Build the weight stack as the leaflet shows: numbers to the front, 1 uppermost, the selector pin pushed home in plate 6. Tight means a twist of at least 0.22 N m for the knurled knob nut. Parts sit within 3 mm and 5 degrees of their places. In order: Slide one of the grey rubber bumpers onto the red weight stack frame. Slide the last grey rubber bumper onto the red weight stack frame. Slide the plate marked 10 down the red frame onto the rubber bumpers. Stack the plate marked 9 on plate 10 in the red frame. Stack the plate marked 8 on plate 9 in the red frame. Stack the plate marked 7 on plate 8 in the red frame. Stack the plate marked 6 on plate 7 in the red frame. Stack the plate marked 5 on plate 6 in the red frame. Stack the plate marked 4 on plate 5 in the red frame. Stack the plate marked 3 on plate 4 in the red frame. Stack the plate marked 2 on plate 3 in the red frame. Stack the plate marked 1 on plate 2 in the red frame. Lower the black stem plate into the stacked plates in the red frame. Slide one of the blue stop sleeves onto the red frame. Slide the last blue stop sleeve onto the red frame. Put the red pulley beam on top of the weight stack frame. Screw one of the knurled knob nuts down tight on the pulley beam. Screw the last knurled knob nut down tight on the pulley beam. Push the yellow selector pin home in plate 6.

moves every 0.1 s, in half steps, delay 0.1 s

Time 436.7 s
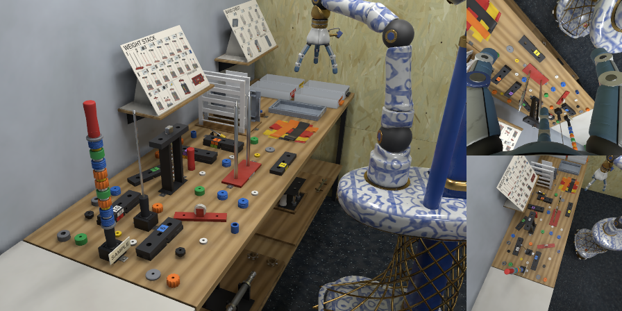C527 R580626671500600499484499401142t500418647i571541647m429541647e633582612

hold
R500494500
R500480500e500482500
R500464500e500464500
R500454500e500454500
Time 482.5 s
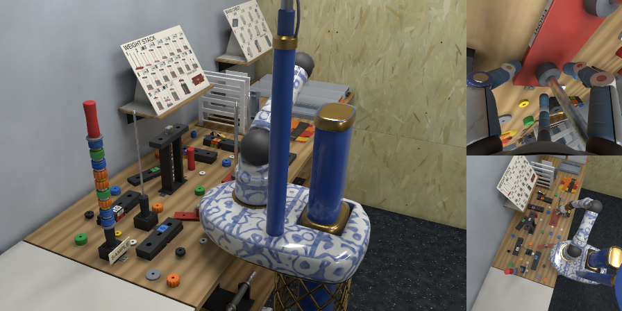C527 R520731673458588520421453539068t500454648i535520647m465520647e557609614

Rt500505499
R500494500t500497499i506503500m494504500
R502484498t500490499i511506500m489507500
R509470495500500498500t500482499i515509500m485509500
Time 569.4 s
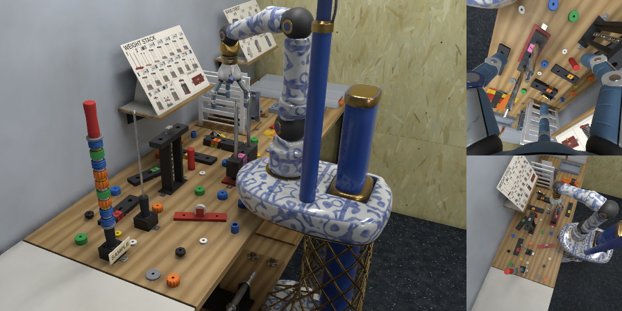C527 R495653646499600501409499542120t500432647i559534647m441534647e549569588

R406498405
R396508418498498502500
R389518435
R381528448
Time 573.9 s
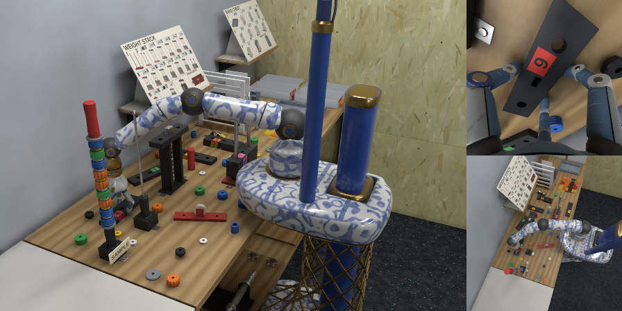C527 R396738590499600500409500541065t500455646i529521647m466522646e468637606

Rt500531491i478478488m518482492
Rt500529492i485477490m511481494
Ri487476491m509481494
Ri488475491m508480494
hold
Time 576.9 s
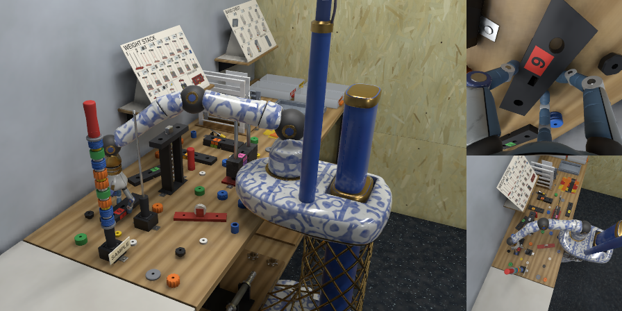C527 R396735590500600500409500540052t500452647i518517644m475516645e468635606

R502436500
R504430502
R506424503
R506414503
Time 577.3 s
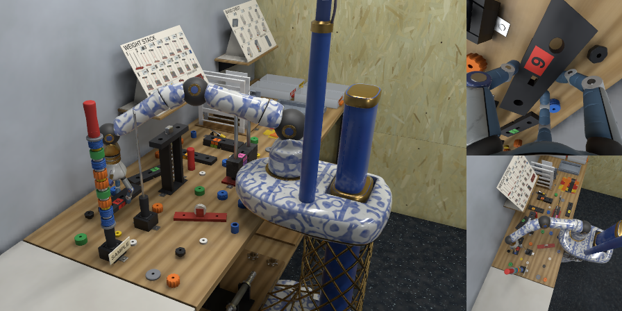C527 R397723591499600500409499541052t500452647i518517644m475516645e470628607

R504408502e515462508
R506408503500502498500
R505408507
R506406505
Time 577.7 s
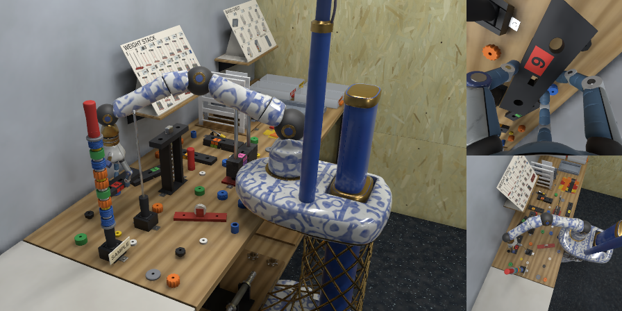C527 R397705591500600500409499541052t500452647i518517644m475516645e474619608

R506406505
R508408505
R509410507t500533490i497476493
R513412510
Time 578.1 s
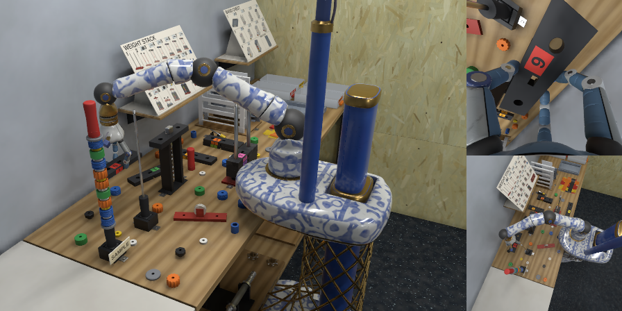C527 R398687593500600500409499541052t500452647i518517644m475516645e477612607

R524418517502500498500
R536422524
R553430534
R564436541
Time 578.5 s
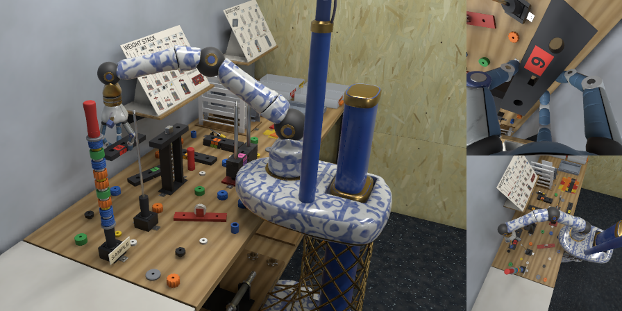C527 R402673596499600501409499541052t500452647i518517645m475516645e483603608

R579444551e578434537
R592448559500502498500
R601454566
R607456568500500498500
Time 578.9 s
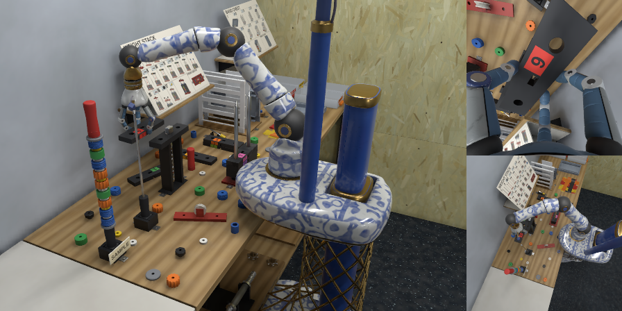C527 R420662608499600501409498542052t500452647i518516645m475515645e499589615

R609456569
R609456571
R607456570500500496500
R609456571
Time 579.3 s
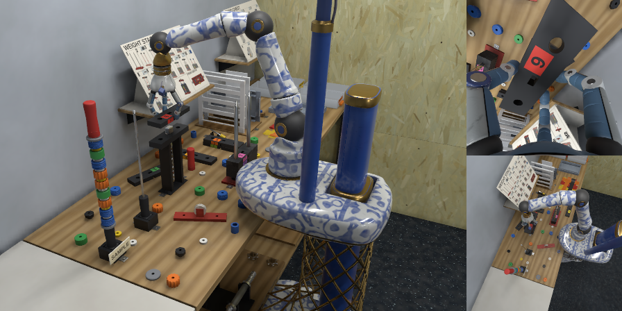C527 R443654622498600501409498542052t500451647i518516645m475515645e521576614

R609456569
R609456569
R607456570
R607458570
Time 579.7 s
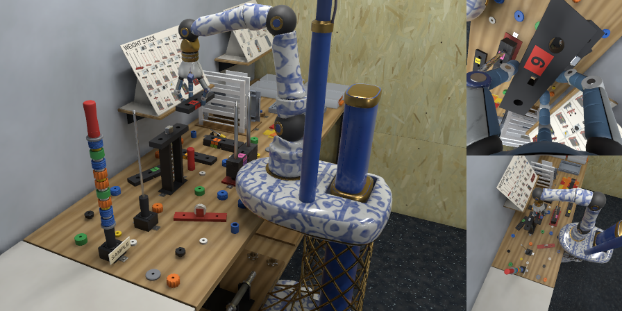C527 R465646637498600501409498542052t500451647i518516645m475515645e538570603

R609464569502502496500
R608474564
R600484559
R591494552
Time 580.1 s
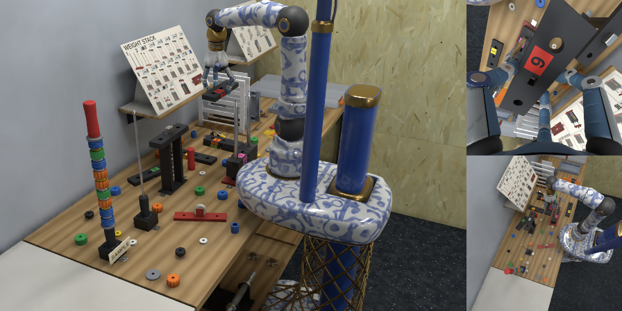C527 R488641651498600502409497542052t500451647i518516645m475515645e546569592

R579504545
R566508536
R549512526
R534512516
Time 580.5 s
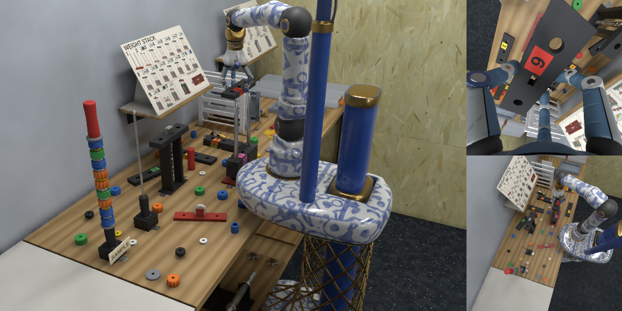C527 R503643659498600502410497543052t500451647i518516645m475515645e548569589

R517510508i498477494
R508504503
hold
hold
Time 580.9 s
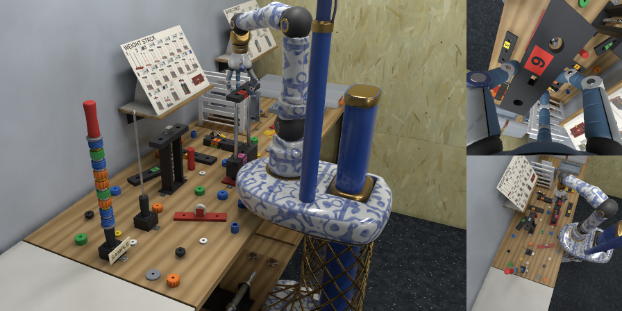C527 R507647661499600502409498542052t500451647i518516645m475515645e548569590

hold
R500496502
R498500504
R498508504
R498516504
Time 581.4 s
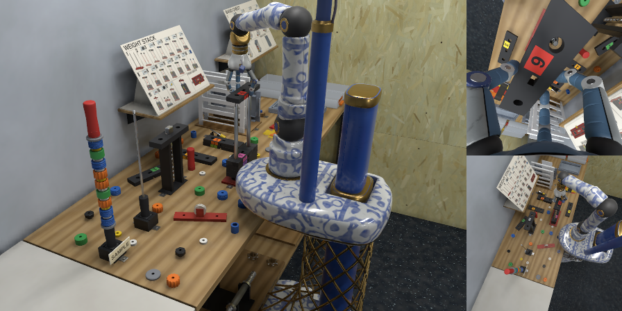C527 R506648661499600502410498543052t500451647i518516645m475515645e548569590

R498522502
R500522500
R500518498
R500514498
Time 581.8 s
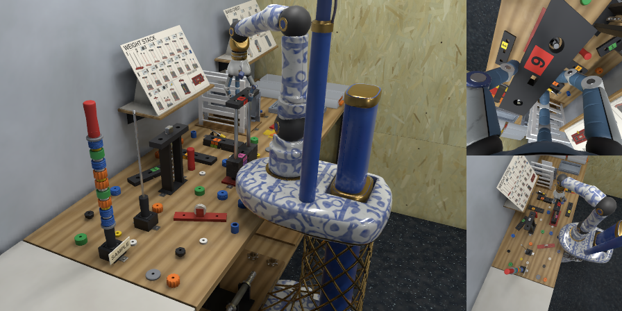C527 R506654662499600503410498543052t500451647i518516645m475515645e548569592

R500508500
R502502500
hold
hold
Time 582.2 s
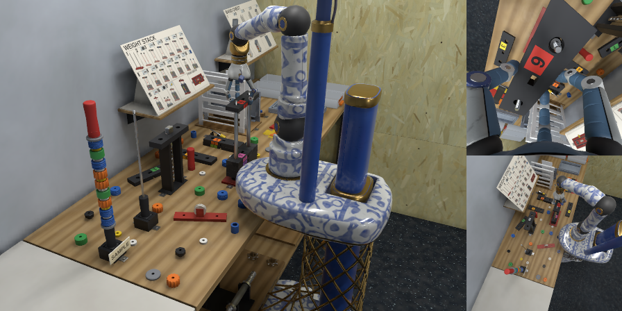C527 R506657662499600502409498542052t500451647i518516645m475515645e547569593

hold
R500502500498500500500
R500516500
R502534500496500500500
R502546500496500502500
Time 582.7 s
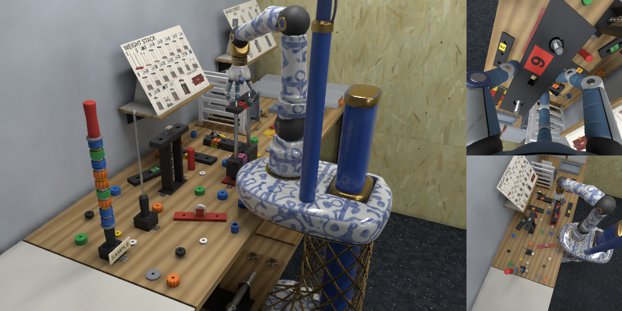C527 R506659662498600502409498542052t500451647i518516645m475515645e547569595

R502562500496500502500
R502572500
R500578500
R502580500
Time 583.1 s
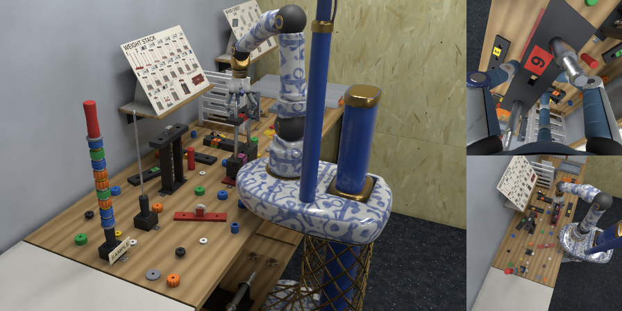C527 R506671662497600499409498542052t500451647i518516645m475515645e545569602

R502580500500500500500
R500578502e487514563
R500576500e487518565
R502568500e483520559
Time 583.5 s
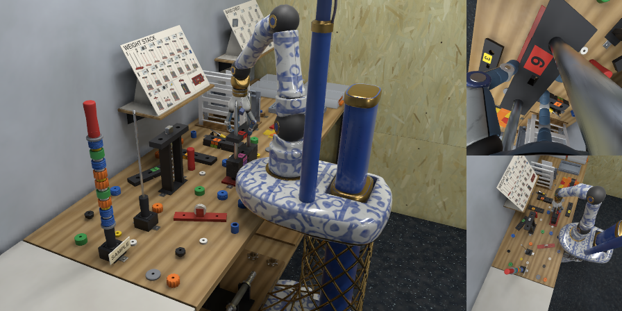C527 R506692662497600498409498542052t500451647i518516645m475515645e541572615

R500560500e480522550
R500548500e481520540
R502534500e485518528
R502520502e490512519
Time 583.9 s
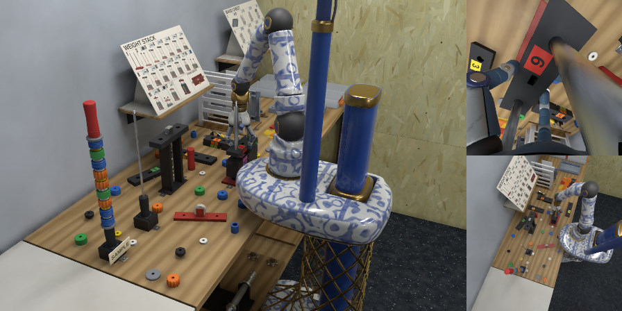C527 R506706662497600498409498542052t500451646i518516645m475515645e538576627

R502510500e493508511
R500504500e496504504
Ri496477492e500502500
hold
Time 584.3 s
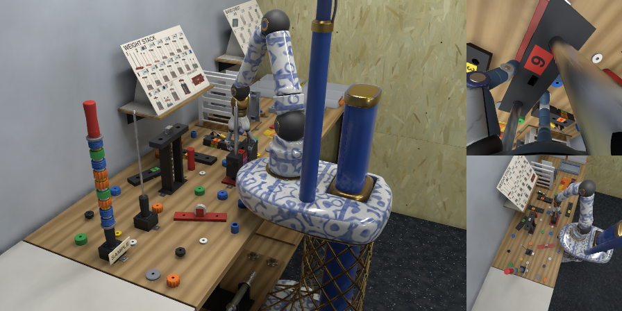C527 R506710662497600499409498542052t500451646i519516645m475515645e536578630

hold
R502502500500500502500t500526494i495484494m503489497
Rt500509499i498495499m501496499
Rt500499500i501500500m499500500
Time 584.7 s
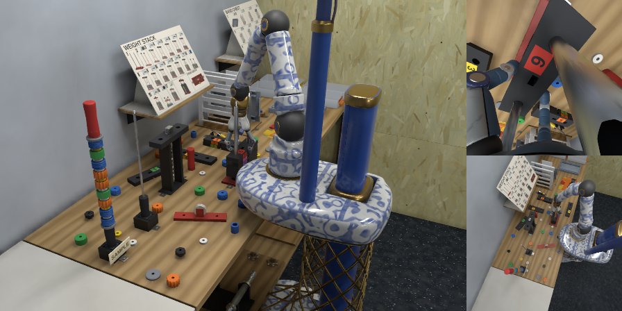C527 R506710662498600499409498542052t500451646i518516645m476515645e536578630

R500502500t500498500i502500500m498500500
Rt500498500i502500500m497500500
Rt500498500i503500500m497500500
Rt500495500i508502500m492503500
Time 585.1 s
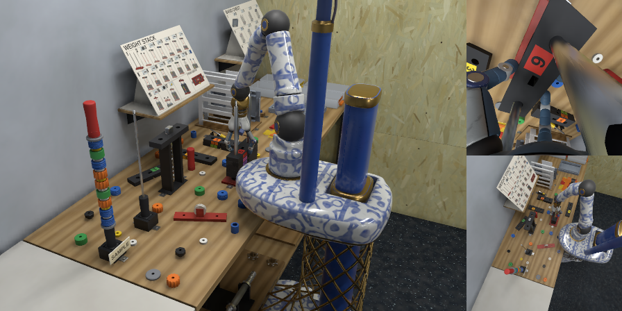C527 R506711662497600499409498542057t500448646i520518645m475517645e536578630

Rt500492500i520507500m481508501
Rt500495500i527510500m482508501
Rt500499500i517506500m490505501
Rt500503500i507502500
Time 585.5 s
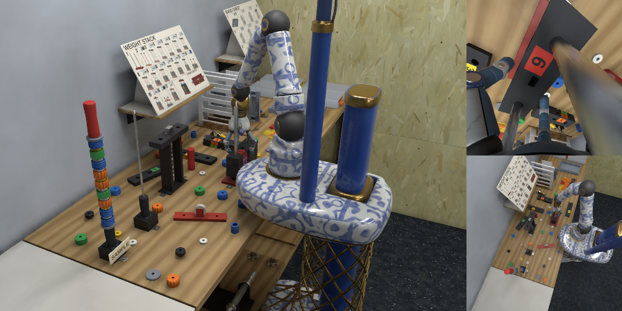C527 R506711662497600499409498542084t500441646i537524646m459523646e536578630

Rt500504500
Rt500505500
Rt500505500
Rt500504500
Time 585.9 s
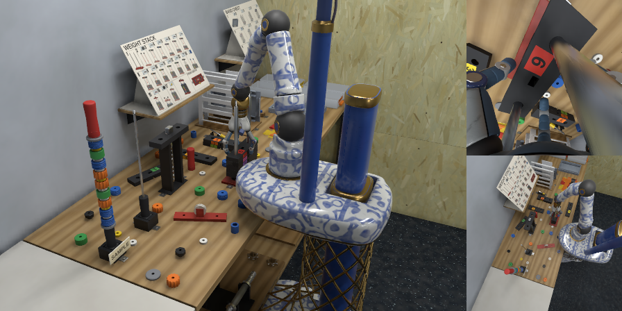C527 R506711662497600499409498542088t500445646i544526646m456525646e536578630

R500498500t500498500i503501500m497502500
R500494500t500491500i508504500m492505500
R502488500t500486500i512507500m487507500
R502472498t500487500i512507500m488507500
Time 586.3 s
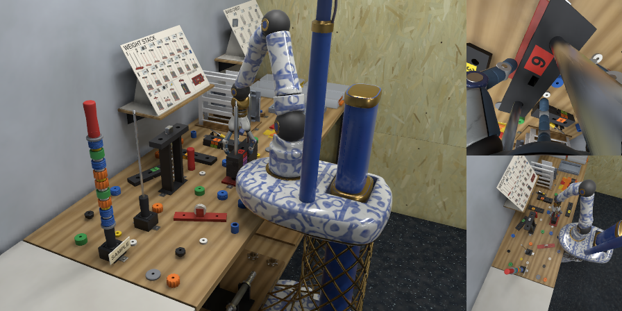C527 R506710662497600499409498542093t500445646i547527646m453527647e537578630

R502452498
R502424498i504502500
R504402498
R504384498
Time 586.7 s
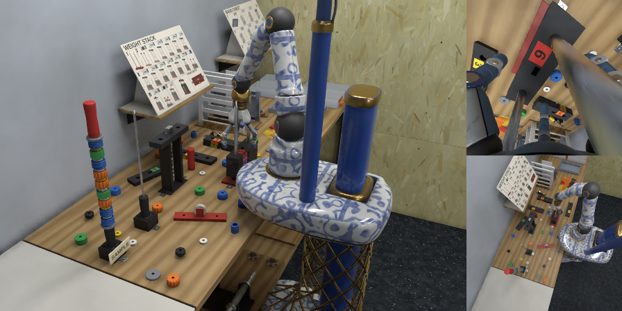C527 R507700662497600499409497542119t500432646i558534646m442534647e540574621

R502374498
R500370498498502500500
R500374498498504500500
R497396506498516500500
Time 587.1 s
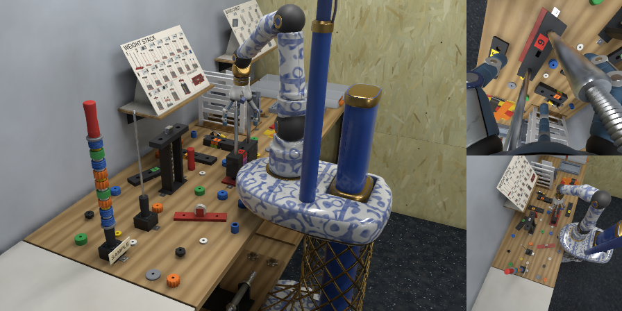C527 R507674662497600499410497543120t500432646i559534646m441534647e545569602

R492424517498530498500
R484470536498548498500
R476508554498562498500
R468542569498572498500
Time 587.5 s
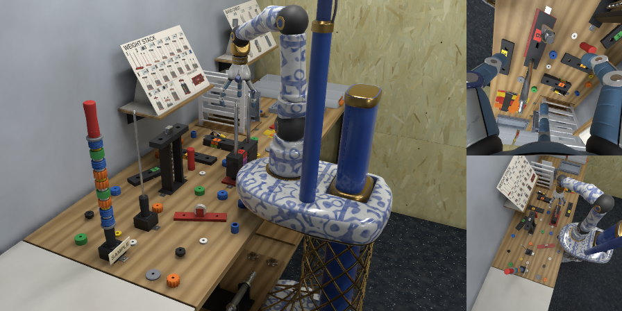C527 R505658665497600499421498561120t500432646i559534646m441534647e546569598

R463558576498576500500
R462568574500578500500
R460570570502580500500
R459570564502580498500
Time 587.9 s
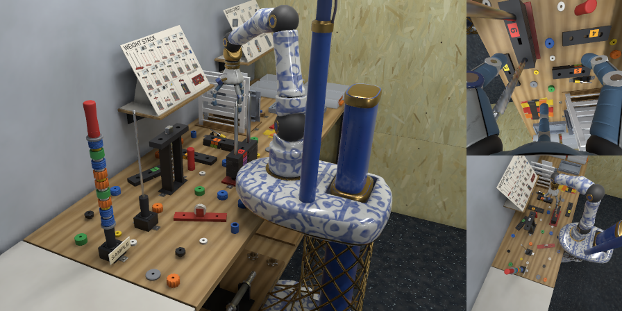C527 R499667678498600498457501590120t500432646i559534646m441534647e541573618

R459568562502578498500
R460564556502574500500
R464560550502568500500
R472546537502554500500
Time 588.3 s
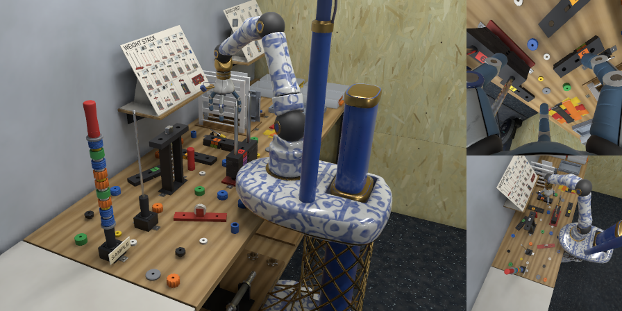C527 R490683693500600499519501598120t500432646i559534646m441534647e531581634

R481532526502536500500
R490516513502518500500
R497506506502506500500
hold
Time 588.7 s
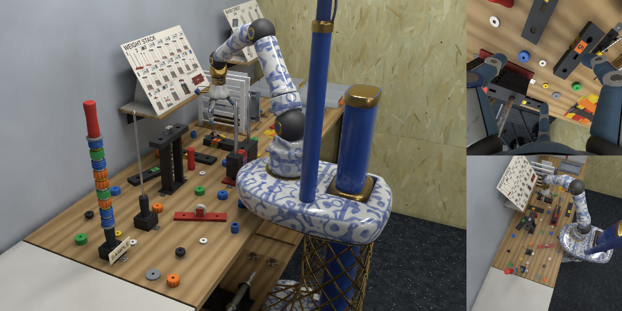C527 R486691699501600499546501589120t500432646i559534646m441534647e525587640

hold
hold
B494496500
B484490501
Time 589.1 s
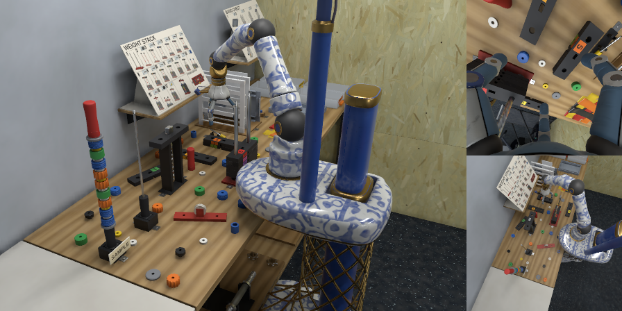C527 R486691699500600500547500588120t500432646i559534646m441534647e525587640

B474483502
B469479502
B468478502
B472481502
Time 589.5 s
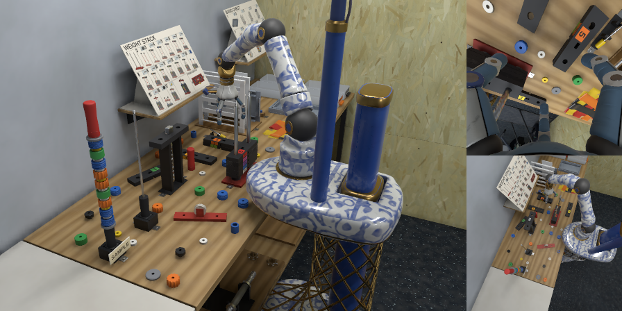C527 R496691700500600500546500589120t500432646i559534646m441534647e536587642

B480487501
B490494500
hold
hold
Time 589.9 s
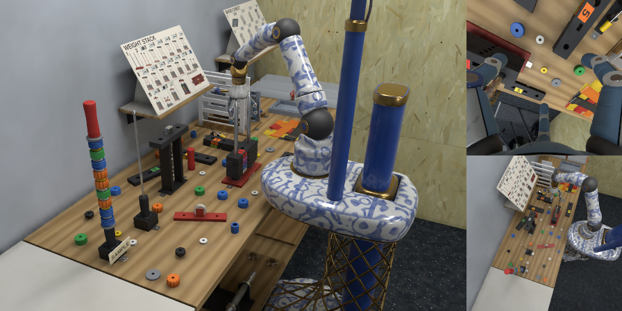C527 R507691701500600500546500589120t500432646i559534646m441534647e547587643

hold
hold
hold
hold
